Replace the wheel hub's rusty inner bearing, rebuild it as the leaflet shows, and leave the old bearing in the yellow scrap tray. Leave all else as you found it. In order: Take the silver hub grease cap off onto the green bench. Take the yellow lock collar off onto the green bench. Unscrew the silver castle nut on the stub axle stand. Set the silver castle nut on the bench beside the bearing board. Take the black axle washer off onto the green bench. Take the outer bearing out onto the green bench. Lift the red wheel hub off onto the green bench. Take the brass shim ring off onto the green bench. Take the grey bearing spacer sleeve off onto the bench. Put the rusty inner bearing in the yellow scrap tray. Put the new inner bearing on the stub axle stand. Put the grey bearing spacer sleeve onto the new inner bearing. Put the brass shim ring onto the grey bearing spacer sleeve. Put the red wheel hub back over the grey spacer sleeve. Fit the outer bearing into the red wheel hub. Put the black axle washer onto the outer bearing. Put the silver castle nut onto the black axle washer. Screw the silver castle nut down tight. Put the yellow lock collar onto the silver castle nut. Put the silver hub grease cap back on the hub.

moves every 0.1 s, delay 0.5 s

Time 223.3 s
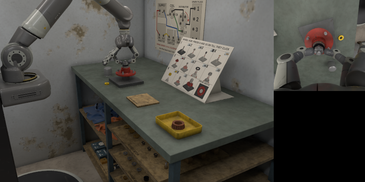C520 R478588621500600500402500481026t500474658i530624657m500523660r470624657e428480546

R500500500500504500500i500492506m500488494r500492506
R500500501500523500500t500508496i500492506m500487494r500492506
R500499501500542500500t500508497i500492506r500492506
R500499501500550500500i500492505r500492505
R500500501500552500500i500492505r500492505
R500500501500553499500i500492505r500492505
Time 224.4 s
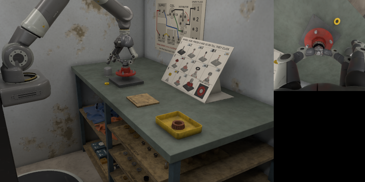C520 R478588622500600500420500560021t500475657i530606671m500519659r470606671e424479549

R500500500499552500500
R500500500499552500500
R501500500500552500500
R500500500500552500500
R500500499500552500500
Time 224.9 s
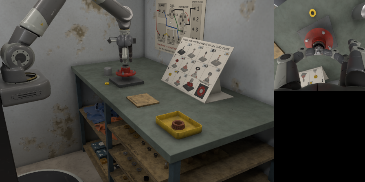C520 R479588622500600501518499598021t500475658i530599675m500519659r470599675e418478555

R500500499500552500500
R500500499500552500500
R500500499500552500500
R499500500500552499500
R499500500499552499500
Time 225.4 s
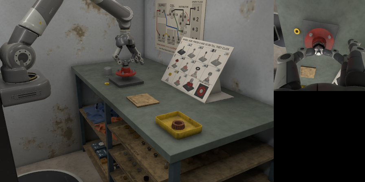C520 R479588622500600500589500546021t500475658i530599675m500519659r470599675e414478559

R499500500500552500500
R499500500500552500500
R499500500500552500500
R499500500500552500500
R499500500500552500500
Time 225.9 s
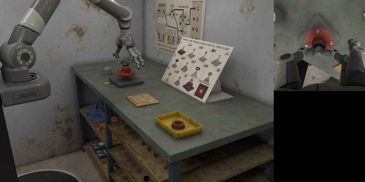C520 R479588621500600500587500450021t500475658i530599675m500519659r470599675e409478564

R499500500500549500500
R500500500500530500500
R500500500499510500500
hold
hold
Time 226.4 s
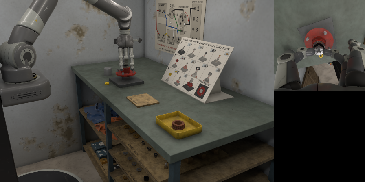C520 R478588621500600501494500400021t500475658i530599675m500519660r470599675e402479572

R500500500500498500500t500506498m500490496
R500500500500497500500t500502499m500496499
R500500500500495500500t500499500m500501500
R500500500500490500500t500498500m500502500
R500500500500473500500t500497500m500503500
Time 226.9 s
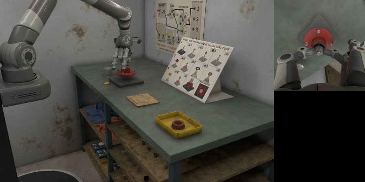C520 R478588621500600500467500406021t500475658i530599675m500519660r470599675e401480574

R501500500501457500500t500496500m500504500
R502500499501450500500t500493500i500512492m500508499r500512493
R501500500500448500500i500518488m500508499r500515491
R500500501500449500500t500497500i500519487m500504500r500514491
R501500500500449500500t500501500i500514490r500510493
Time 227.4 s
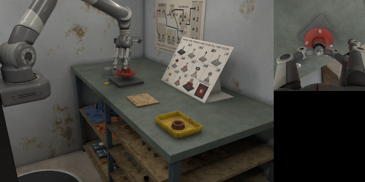C520 R478588621500600500490500401026t500473658i530599675m500522660r470599675e402480572

R501500500500448501500t500501500i500508493m500499500r500506495
R500500500500448501500i500505496m500499500r500505495
R500500501500449500500r500507494
R500499501500449500500
R500499500500449501500r500504496
